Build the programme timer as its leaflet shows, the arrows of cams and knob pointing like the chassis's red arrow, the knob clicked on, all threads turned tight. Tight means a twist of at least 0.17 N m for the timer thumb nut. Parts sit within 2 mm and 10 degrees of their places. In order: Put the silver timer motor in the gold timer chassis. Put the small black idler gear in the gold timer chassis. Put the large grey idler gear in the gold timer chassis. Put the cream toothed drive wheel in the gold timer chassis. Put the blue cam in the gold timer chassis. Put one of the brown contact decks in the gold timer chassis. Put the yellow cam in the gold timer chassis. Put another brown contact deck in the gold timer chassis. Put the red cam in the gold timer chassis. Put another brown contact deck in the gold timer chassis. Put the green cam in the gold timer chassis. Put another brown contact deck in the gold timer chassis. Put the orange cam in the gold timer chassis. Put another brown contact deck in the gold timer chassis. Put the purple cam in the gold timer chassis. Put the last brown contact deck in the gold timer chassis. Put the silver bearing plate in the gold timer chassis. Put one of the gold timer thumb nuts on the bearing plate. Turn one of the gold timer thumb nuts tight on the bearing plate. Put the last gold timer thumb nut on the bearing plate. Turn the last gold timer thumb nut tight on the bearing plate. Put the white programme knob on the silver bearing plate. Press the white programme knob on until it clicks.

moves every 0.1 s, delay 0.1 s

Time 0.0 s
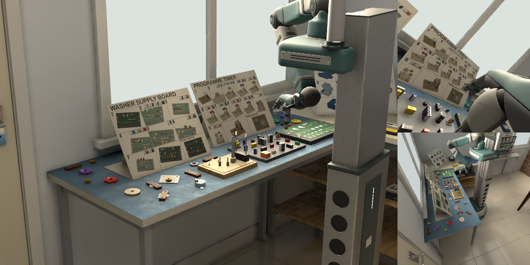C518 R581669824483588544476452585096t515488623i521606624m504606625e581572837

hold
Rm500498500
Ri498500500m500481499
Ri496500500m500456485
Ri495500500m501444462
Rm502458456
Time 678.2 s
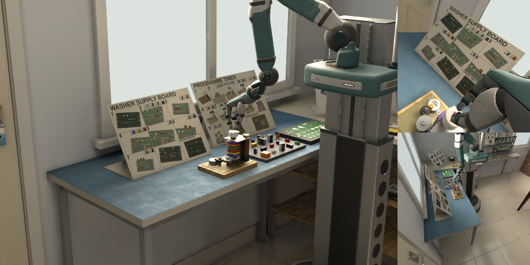C518 R530670796488597480415500553000t516536624i516557625m506544574e557531795

Rt500506499i501495499m500500498
Rt500508497i501493497m500500497
Rt500509497i501492497
Rt499497501i499504501m500500502
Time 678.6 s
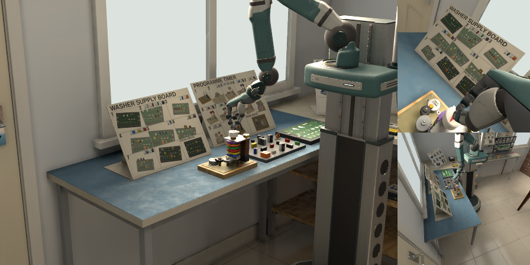C518 R530670796488597480415500553000t515541623i517552624m506544572e557531795

Ri499505502m500500502
R500501500m500500502
R500504500m500500501
R500506500
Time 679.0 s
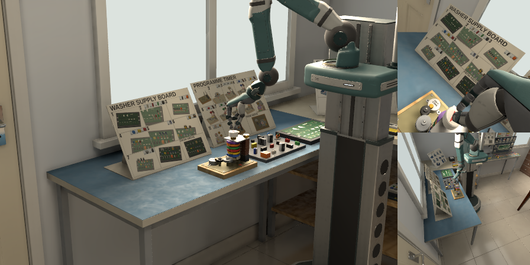C518 R530670796488597480415500553000t515538624i516556626m506544573e557531795

R500507500
R500507500
R500508500
R500511499t501500501
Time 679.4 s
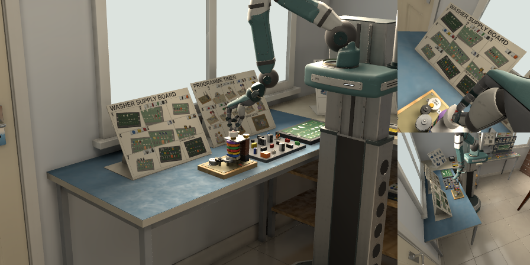C518 R530672796487597481415499553000t515537624i516556626m506544574e556534796

R500512499
R499513499
R499514499
R499515499
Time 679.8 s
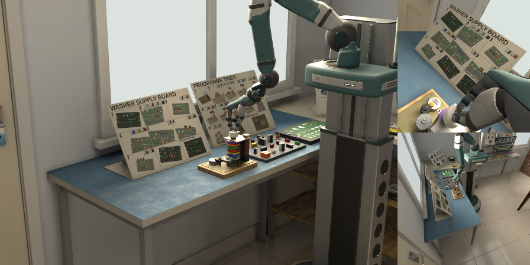C518 R531672796487597481415499553000t515538624i516557626m506544574e555534796

hold
Rt501498500
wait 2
R499494499t501486501i499513499
R499472499t501471500i499529498
R499450499t500470499i499531498
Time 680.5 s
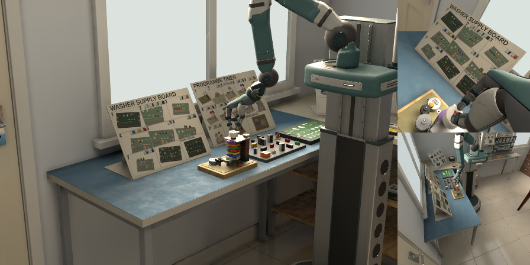C518 R530670796488597481415500553007t516531625i516562625m506544574e556533796

R501444500t500482499i500519500
R500463500t499494500i500506501
R498487500i500499501
hold
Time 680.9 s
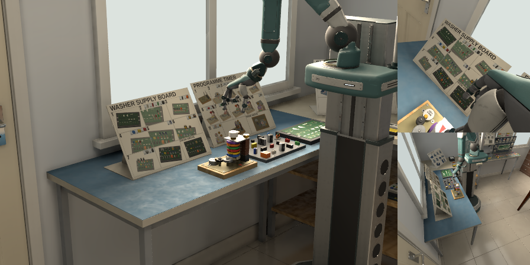C518 R530652796487597481415500553043t515508624i515587625m506544574e573514791

hold
hold
hold
hold
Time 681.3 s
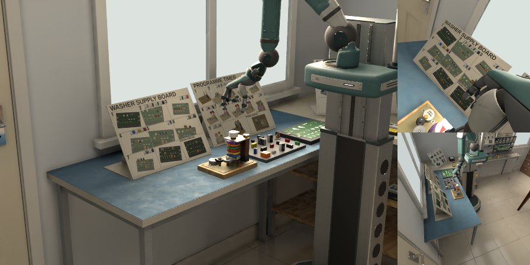C518 R530652796488597480415500553042t515508625i515585625m506544574e573514791

hold
hold
hold
R499501500
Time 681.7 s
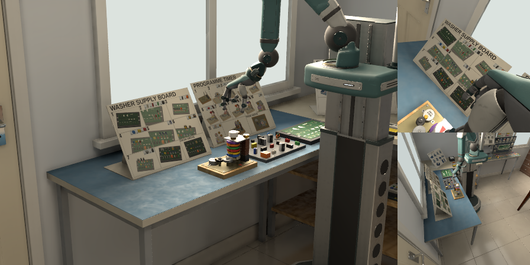C518 R530652796488597480415500553042t515508625i515585625m506544574e573514791

hold
R500500500
hold
hold
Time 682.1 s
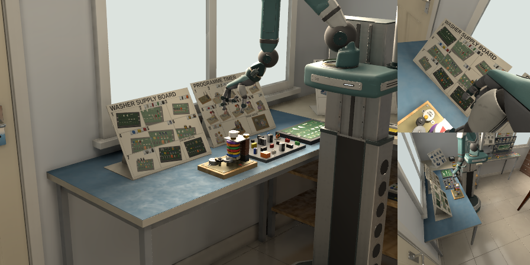C518 R530652796488597480415500553042t515508625i515585625m506544574e573514791

hold
hold
hold
hold
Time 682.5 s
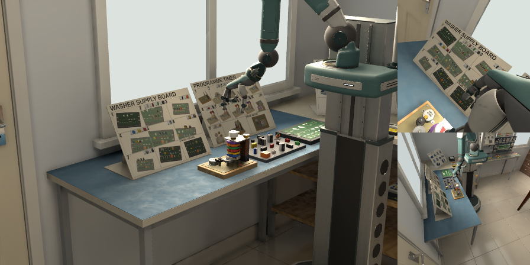C518 R530652796488597480415500553042t515508625i515585625m506544574e573514791

hold
hold
hold
hold
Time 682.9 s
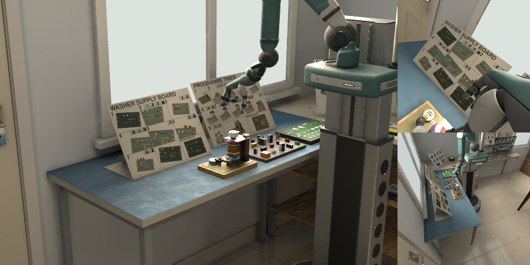C518 R530652796488597480415500553042t515508625i515585625m506544574e573514791

done
